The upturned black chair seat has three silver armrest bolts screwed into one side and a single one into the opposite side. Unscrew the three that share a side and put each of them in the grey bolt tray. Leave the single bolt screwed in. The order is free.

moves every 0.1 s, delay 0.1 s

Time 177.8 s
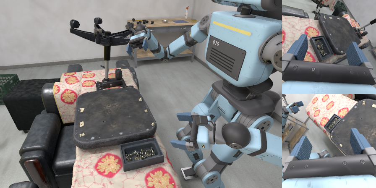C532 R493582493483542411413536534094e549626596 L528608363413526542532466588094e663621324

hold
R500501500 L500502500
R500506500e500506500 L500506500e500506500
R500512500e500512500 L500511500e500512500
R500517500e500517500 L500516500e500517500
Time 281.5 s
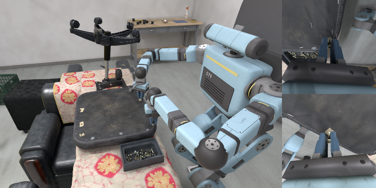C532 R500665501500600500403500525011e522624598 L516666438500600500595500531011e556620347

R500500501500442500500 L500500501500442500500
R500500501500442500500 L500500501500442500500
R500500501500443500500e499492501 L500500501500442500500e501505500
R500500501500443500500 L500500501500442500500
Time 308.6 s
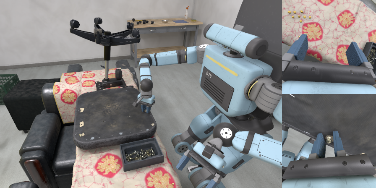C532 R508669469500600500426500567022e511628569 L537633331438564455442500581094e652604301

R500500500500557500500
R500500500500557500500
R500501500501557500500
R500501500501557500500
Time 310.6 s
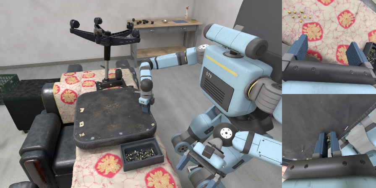C532 R508669469500600500528500596011e512633568 L537633331438564455442500581094e652605301

R500500500500442500500
R500500500500442500500
R500500500499442500500
R500500500499443500500
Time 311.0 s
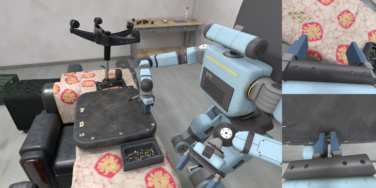C532 R508669469500600500442500581011e511629569 L537633331438564455442500581094e652605301

R500500500500443500500
R500500500500442500500
R500500500500442500500e498489500
R500500500500443500500
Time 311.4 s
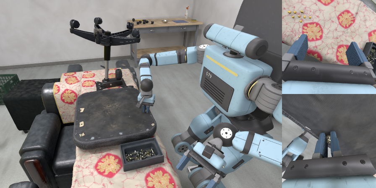C532 R508669469500600500400500506011e510625569 L537632331438564455442500581094e652605301

R500500500500443500500
R500500500500442500500
R500500500500442500500
R500500500500442500500
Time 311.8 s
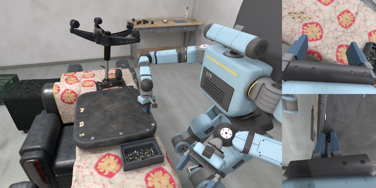C532 R508669469500600500433500426011e510621569 L537633331438564455442500581094e652604301

R500500500500442500500
R500499500500443500500
R500499500500443500500
R500499500500442500500
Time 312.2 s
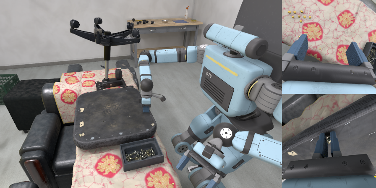C532 R508669469500600500516500401011e509619569 L537633331438564455442500581094e652604301

R500499500500442500500
R500498500500442500500
R500498500500442500500e499491500
R500498500500447500500
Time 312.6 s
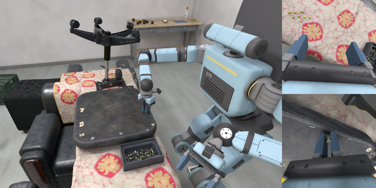C532 R508669469500600500587500451011e509616569 L537632331438564455442500581094e652604301

R500498499500467500500
R500498499500489500500
hold
hold
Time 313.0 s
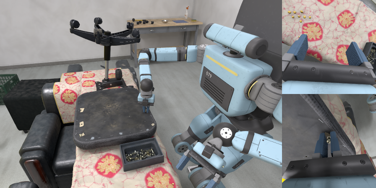C532 R508669469500600500598500479011e509615569 L537633331438564455442500581094e652604301

R500499500500504500510
R500500500500511500500
R500500500500530500500
R500500500500549500500
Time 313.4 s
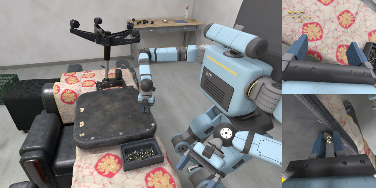C532 R508669469500600500590500457021e509616569 L537632331438564455442500581094e652604301

R500500500500556500500
R500501500500557500500
R500501500500557500500
R500500500500557500500e500502499
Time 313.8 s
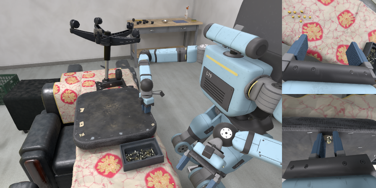C532 R508669469500600500524500403021e509619569 L537633331438564455442500581094e652604301

R500500500500557500500
R500500500500557500500
R500500500500557500500
R500500500500557500500
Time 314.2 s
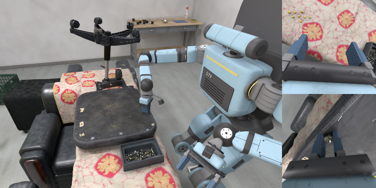C532 R508669469500600500440500420021e510621569 L537632331438564455442500581094e652605301

R500500500500557500500
R500500500500557500500
R500500500500557500500
R500500500500557500500
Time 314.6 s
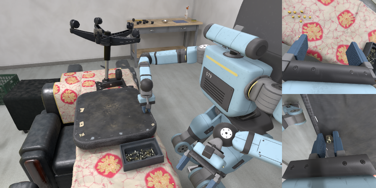C532 R508669469500600500400500496021e510624569 L537633331438564455442500581094e652605301

R500500500500557500500
R500500500500557500500
R500501500500557500500
R500500500501557500500
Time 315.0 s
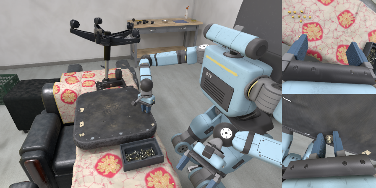C532 R507669469500600499434501575021e511628569 L537633331438564455442500581094e652605301

R500500500501557500500
R500500500500557500500
R500500500500556500500e502507500
R500500500500557500500
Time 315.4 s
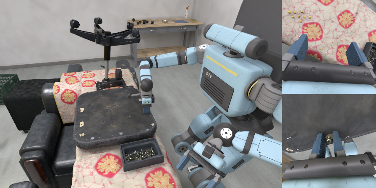C532 R508669469500600500516500599021e512632568 L537632331438564455442500581094e652605301

R500500500500557500500
R500501500500557500500
R500500500500557500500
R500500500501552500479
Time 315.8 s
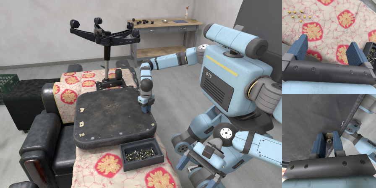C532 R507669469500600499587500550021e514637568 L537633331438564455442500581094e652604301

R500500500501532500500
R500500499500511500500
hold
R500500500
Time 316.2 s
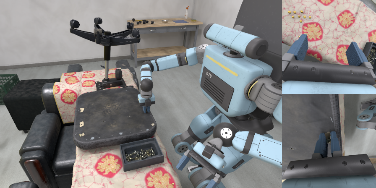C532 R508669469500600500597500523012e514639567 L537632331438564455442500581094e652604301

hold
R500500500500496500500
R500500500500475500500
R500500500500453500500
R500500500500444500500
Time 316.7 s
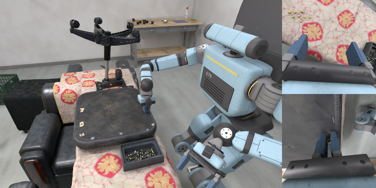C532 R508669469500600500587500549012e513637568 L537632331438564455442500581094e652604301

R500500500500443500500
R500500500500443500500
R500500500500442500500
R500500500500442500500
